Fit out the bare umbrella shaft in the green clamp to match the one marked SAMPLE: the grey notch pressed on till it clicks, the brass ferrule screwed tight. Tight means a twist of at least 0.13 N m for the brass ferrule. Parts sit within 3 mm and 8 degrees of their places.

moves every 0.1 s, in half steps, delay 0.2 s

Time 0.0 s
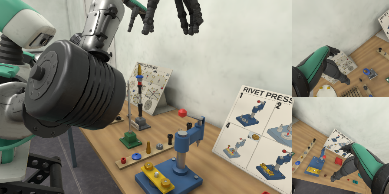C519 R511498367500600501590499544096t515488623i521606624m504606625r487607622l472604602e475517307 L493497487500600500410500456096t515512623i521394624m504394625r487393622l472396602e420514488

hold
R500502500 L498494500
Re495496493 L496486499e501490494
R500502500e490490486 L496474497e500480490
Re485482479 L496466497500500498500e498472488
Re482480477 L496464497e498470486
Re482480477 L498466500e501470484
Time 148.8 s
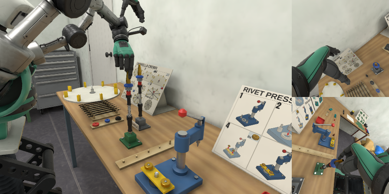C519 R480539435500600500536500407005t517532623i517559625m506545563r490543556l478542551e448475379 L481485502500600500410500456096t515512623i521394624m504394625r487393622l472396602e409503496

R500498500500400500500t499501500m500499507r500499505l501498503
R498498500500432500500t500502500m500500505r500499505l501498503
R496498499502470500500m500500505r500499503l500500502
Rr500500502
R500500502l500501501
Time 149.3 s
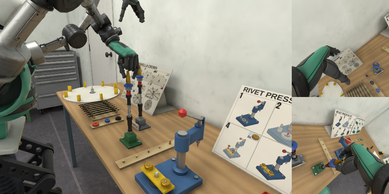C519 R480539435500600500594500465013t515527624i515567625m506543571r490540564l479538557e452474360 L481485501500600500410500456096t515512623i521394624m504394625r487393622l472396602e409503496

Rl500500501
hold
hold
R498498502
R495500503
hold
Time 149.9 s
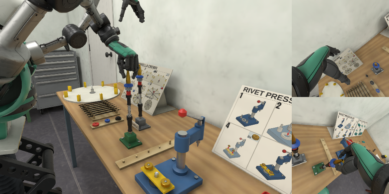C519 R480539435500600501595500468013t515527624i515567625m506543574r490540566l478539559e453474359 L481485501500600500410500456096t515512623i521394624m504394625r487393622l472396602e409503496

hold
R500498500
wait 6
R498498502
hold
hold
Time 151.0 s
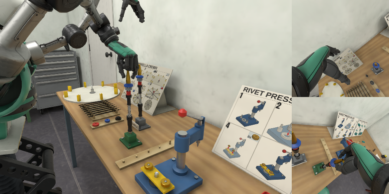C519 R480539435500600501595500468013t515527624i515567625m506543574r490540566l478539559e453474359 L481485501500600500410500456096t515512623i521394624m504394625r487393622l472396602e409503496

R500500500
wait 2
R500500500500498500500
R500500500500472500500
R498500498500438500500e505510442
R499500496500418500500
R499498496500414500500
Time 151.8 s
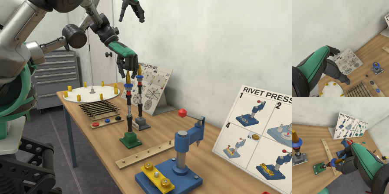C519 R480539436500600500597500475013t515527624i515567625m506543574r490540566l478539559e453475358 L481485502500600500410500456096t515512623i521394624m504394625r487393622l472396602e409503496

R500500498502414500500
R500500500502412502500e515548421
R500500500502412502500
R500498498502416500500
R503504496507442505500
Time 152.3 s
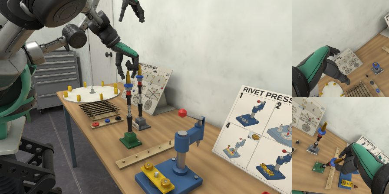C519 R480539435500600500587500549013t515527624i515567625m506543574r490540566l478539559e457484337 L481485501500600500410500456096t515512623i521394624m504394625r487393622l472396602e409503496

R505506497512474514500
R504508499515494519500
R502508498515500519500
R500504498510502514500
hold
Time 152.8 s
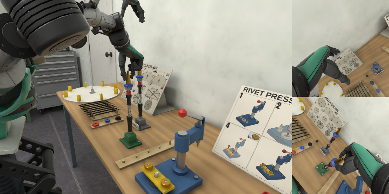C519 R480540435492600506559500581013t515527624i515567625m506543574r490540566l478539559e460495327 L481485501500600500410500456096t515512623i521394624m504394625r487393622l472396602e409503496

hold
R500500500
hold
hold
R500500500502500500500
hold
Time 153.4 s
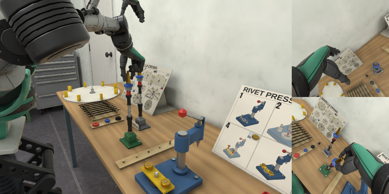C519 R480541435486599510560500580013t515527624i515567625m506543574r490540566l478539559e461497326 L481485501500600500410500456096t515512623i521394624m504394625r487393622l472396602e409503496

hold
Ri500499500
Rt500504500i500496500
hold
R500498498500502500500t500504500i500495500
Rt500503500i500495500
R498500500t500503500i501495500
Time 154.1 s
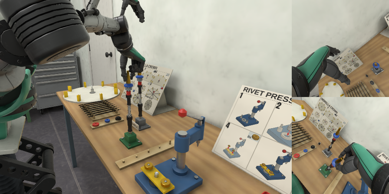C519 R480541435486598511560499580009t515530624i515564625m506543574r490540566l478539559e460498325 L481485501500600500410500456096t515512623i521394624m504394625r487393622l472396602e409503496

R498500500498502500500t500501500i500499500
R498500500498504500500t501510497i502489496m500500499r500500499l501501500
R498500500500510500500t502521493i504478491m500500497r500500497l501501498
R498500500500518500500t503529487i505470485e493484503
R498500500500526500500i504471486m500500497r500500497l501500497
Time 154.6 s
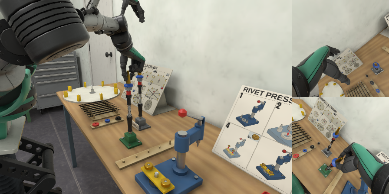C519 R480541435486598511561500579004t515533624i516561626m506543574r490540566l479539559e460497326 L481485501500600500410500456096t515512623i521394624m504394625r487393622l472396602e409503496

R496500501500530500500m500500497r500500497
R496500501500530500500t505528488i504471486m500500497r500500497l500500498
R498500500500528500500t506527488m500500497r500500497l500500498
R498500500500530498500
R498500500498530498500t508525490i504474488m500500497r500501497l500501498
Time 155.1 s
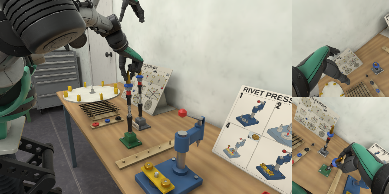C519 R480541435489598514577500563002t512535623i517560625m506544569r490540561l479539555e459493327 L481485501500600500410500456096t515512623i521394624m504394625r487393622l472396602e409503496

R498500498498530500500t510526489i505473487m500500497l500501498e493474519
R498500498500530500500t511527488i505471486m500500497l500501498
R498500500500530500500t511524490i503474488m500501498r499501498
R498500500500530500500t512527488i505471486l500501499
R498500500500530500500t513528488i505472486m500501499r500501499
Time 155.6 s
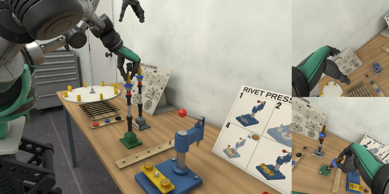C519 R480541435493598517591499541001t510535623i517559625m507544564r490541557l479541552e457488331 L481485502500600500410500456096t515512623i521394624m504394625r487393622l472396602e409503496

R496500499498530500500r500502499
R496500499498530500500t514528488
R496498501500530500500
R496498501500530500500
R496498501500530500500e493478533
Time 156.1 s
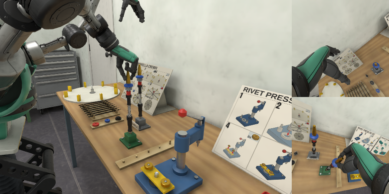C519 R480541435498598518599500515002t510535623i517559625m507545563r490543556l478542551e457483337 L481485501500600500410500456096t515512623i521394624m504394625r487393622l472396602e409503496

R496498501500530500500t516528487
R496498501500528500500
R496498501498518500500
hold
Rt517527487
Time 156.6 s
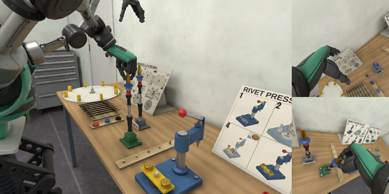C519 R479541435502598518599500488001t510536623i517559625m507545563r490543556l478542551e455478345 L481485501500600500410500456096t515512623i521394624m504394625r487393622l472396602e409503496

hold
R498498502500502500500t518529486i505470485
R497498504500510500500t517531485i505469484
R495498505500518500500t518531484
R495498505502522500500i506470485
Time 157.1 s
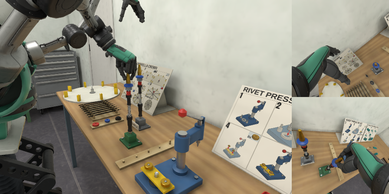C519 R479541435503598517599500485002t511535623i517559625m507545563r490543556l478542551e455478347 L482485501500600500410500456096t515512623i521394624m504394625r487393622l472396602e409503496

R497498506502524500500
R497498506500524500500
R497498506500524500500
R497498506500524500500e491490531
R499498506500524500500
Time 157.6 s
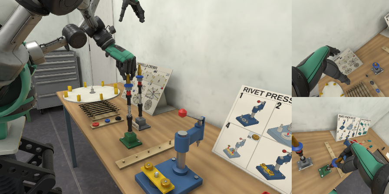C519 R479541435506598517594500466002t512535623i516559625m507545562r490543556l478542551e454476352 L481485501500600500410500456096t515512623i521394624m504394625r487393622l472396602e409503496

R499498506500524500500
R499498506500524500500
R499498506500524500500
R499498506502524500500
R499498506502516500500
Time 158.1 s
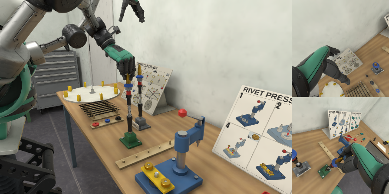C519 R479541435510598515585499447002t512535623i516559625m507545562r490543556l478542551e453474359 L481484501500600500410500456096t515512623i521394624m504394625r487393622l472396602e409503496

hold
hold
R499498504500510502500t518533483i507468483
R499498504500518500500i507467483
R501498506500522500500t518534482
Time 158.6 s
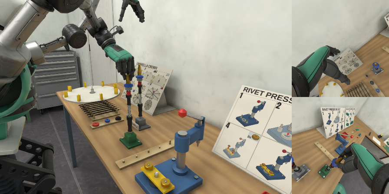C519 R479541435511598514578500438002t512535623i516559625m507545562r490543556l478542551e452474362 L481485501500600500410500456096t515512623i521394624m504394625r487393622l472396602e409503496

R501498506502522500500
R501498506502524500500
R503498507502524500500
R503498509502522500500
R505496507502522500500
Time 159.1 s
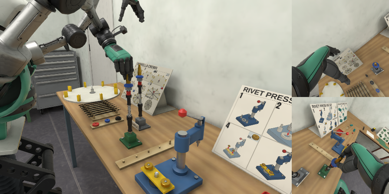C519 R479541435514598511566500425002t513535623i516559625m507545562r490543556l478542551e452475367 L481484501500600500410500456096t515512623i521394624m504394625r487393622l472396602e409503496

R505496507502524500500e494498523
R505498507502524500500
R505498507502522500500
R507498507502522500500
hold
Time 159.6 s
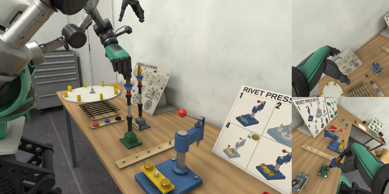C519 R478541435515598508549500413001t513535623i516558625m507545562r490543556l478542551e451475372 L481484501500600500410500456096t515512623i521394624m504394625r487393622l472396602e409503496

hold
R509496508502502498500
hold
hold
R502502502500500500500
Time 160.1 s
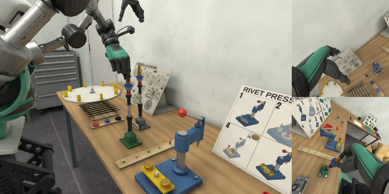C519 R478541435516598507540500409001t513535623i516558625m507545562r490543556l478542551e451475375 L481484501500600500410500456096t515512623i521394624m504394625r487393622l472396602e409503496

hold
hold
Rt502531484i506470482
hold
R519498505t502529485i507470483
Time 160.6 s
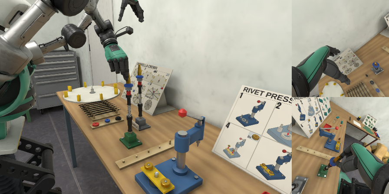C519 R476542434516599506540499408000t519538623i516555624m507545562r490543556l478542551e451475375 L480484501500600500410500456096t515512623i521394624m504394625r487393622l472396602e409503496

Rt504524487i506471483
hold
Rt504522488i506473484
R521498509t503509495i503485492m500499503r500498502l500499501
R522496512504500499500t501491501i500504500m500499507r500499505l501499503
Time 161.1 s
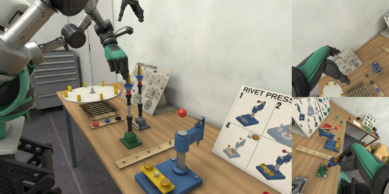C519 R476541434516599506540499408000t514545620i517553624m507545562r490543556l478542551e451475375 L480484501500600500410500456096t515512623i521394624m504394625r487393622l472396602e409503496

Rt501481503i499516503m500498508r500498509l501498507
Rt503479504i499516503m500500508l501498507
Rt505484503i499512501l500499504
Rt501496501i499503500r500500502l500500502
Rt500502500
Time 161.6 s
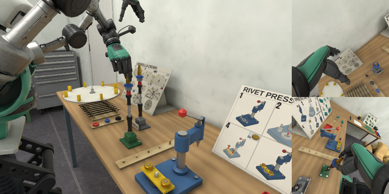C519 R480541436516598507540500408015t515526623i516569627m507543572r490541565l479539558e451475375 L482485502500600500410500456096t515512623i521394624m504394625r487393622l472396602e409503496

Ri500498500m499500501
Rt500503500
R502500500
hold
R500498500500494500500
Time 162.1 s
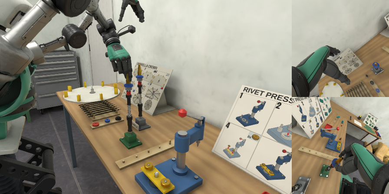C519 R479541436516598507540500408016t515526624i515570626m506544574r490541566l479539560e451475375 L481485501500600500410500456096t515512623i521394624m504394625r487393622l472396602e409503496

R498498500500482500500
R496500497500468500500
R496500497500462500500
R498500498500462502500
R500500500500462502500
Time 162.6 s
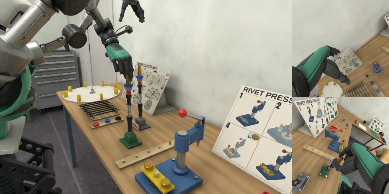C519 R479541436515598510554500416015t515527624i515570626m506544574r490541566l479539560e451475372 L481485502500600500410500456096t515512623i521394624m504394625r487393622l472396602e409503496

R500500500500462500500
R500500498500462500500
R500498498500462500500e500496464
R500498498500462500500
R498500500500462500500
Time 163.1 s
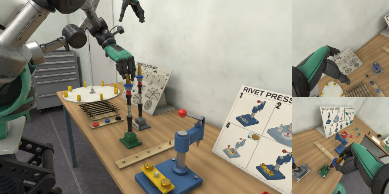C519 R479541436510598514580500439015t515527624i515570626m506544574r490541566l479539560e453475363 L481485502500600500410500456096t515512623i521394624m504394625r487393622l472396602e409503496

R498502500500462500500t500501500
R500500500500462500500
R502498498502462500500
R502500498502462500500
R500500498500464500500
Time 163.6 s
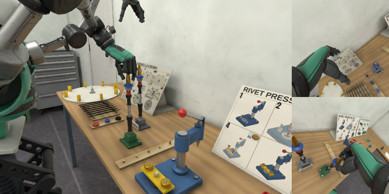C519 R479541436506598516594499467014t515527624i515570626m506544574r490541566l479539560e454476353 L481485502500600500410500456096t515512623i521394624m504394625r487393622l472396602e409503497

R500500498500464500500
R502500500500462502500
R502500500500466502500e502516464
R500500498500480500500
hold
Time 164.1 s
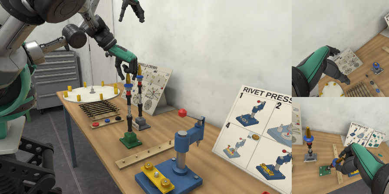C519 R479541435499598517600500504014t515527624i515570626m506544574r490541566l479539560e456481342 L481485501500600500410500456096t515512623i521394624m504394625r487393622l472396602e409503496

hold
hold
hold
hold
hold
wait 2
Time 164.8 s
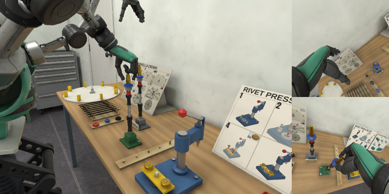C519 R479541435499598517600500510014t515527624i515570626m506544574r490541566l479539560e456482339 L481485501500600500410500456096t515512623i521394624m504394625r487393622l472396602e409503496

Rt500502500i500495500
Rt499503500i500494500
R500498500500502500500i500493500
Rt500503500i501493500
Ri501494500
R500500500500502500500t500503501i500498500
Rt500503500
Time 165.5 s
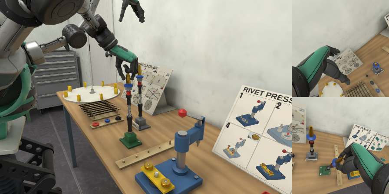C519 R480541435499598517600500509007t515530624i516562627m506544574r490541566l479539560e456481339 L481485501500600500410500456096t515512623i521394624m504394625r487393622l472396602e409503496

R498500500500502500500t500504499i501490497
R498500500500508500500t502516494i504477491m500500497r500500498l500500498
R498500500500514500500t503527488i506466484r500500497l501500497
R498500500500518500500t504531486i506464481m501500497r500500497
R498498502500520500500m501500497r500500497l501501497
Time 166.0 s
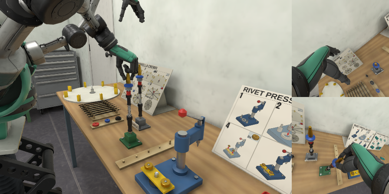C519 R480541435499598517600500506004t515533624i517560627m506544574r490541565l479539559e456481340 L481485501500600500410500456096t515512623i521394624m504394625r487393622l472396602e409503496

R496498499500522500500m500500497r500500497
R496500499500522500500m500500497r500500497l500500498
R496500499500522500500t507530486i507464481m500500497r500500497l500500498
R496500497500522500500
R496500497500522500500t509530486m500500497r500501497l500501498
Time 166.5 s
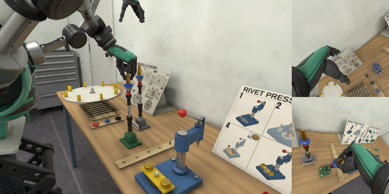C519 R480541436502598518599500488002t512534624i516558626m506544568r490541560l479540555e455479346 L482485502500600500410500456096t515512623i521394624m504394625r487393622l472396602e409503496

R496500497500522500500
R496498497498524500500m500500497l500501498e492486527
R496498497498524500500
R494498497500524500500t512531486i506466482m500501498r499501499l500501499
R494498497500522500500
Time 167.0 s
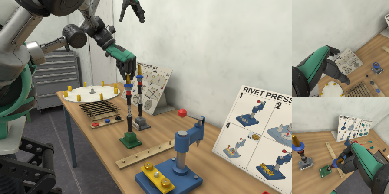C519 R480541436506598517595500468002t510534623i517558626m507544564r490541557l479541552e454476352 L482485502500600500410500456096t515512623i521394624m504394625r487393622l472396602e409503496

R494498497500522502500
R494498499500522502500t514531486r500501499
R494498499500524500500
R494498499498524500500t516531486
R494498499498524500500
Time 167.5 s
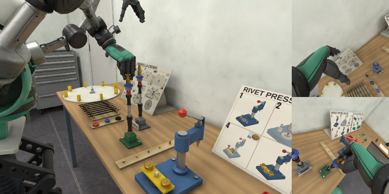C519 R480541436509598516587501450002t508534623i517557626m507545562r490542556l478542551e453475358 L482485502500600500410500456096t515512623i521394624m504394625r487393622l472396602e409503496

R494498499500522500500t518531486
R494498497500514500500
hold
Rt520531485
hold
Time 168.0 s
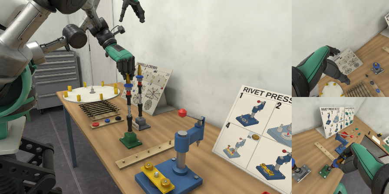C519 R480541436512598514577500436001t508535623i517557626m507545562r490543556l478542551e453475363 L482485502500600500410500456096t515512623i521394624m504394625r487393622l472396602e409503496

hold
R492498497500510502500t521530486i506468483
R492498497500518500500
R490498496500522500500
R487498494498522502500t501525489i506468483
R482494499500520502500t491504498e491494521
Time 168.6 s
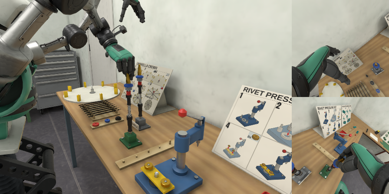C519 R481541436513598513571500429000t525548619i516554625m507545562r490543556l478542551e452475365 L482485502500600500410500456096t515512623i521394624m504394625r487393622l472396602e409503496

R479494503500520500500i505475486
R479494503500520500500t491504499i505473486
R480494501500520502500
R479494503500520502500
R479494503500520500500i505472484
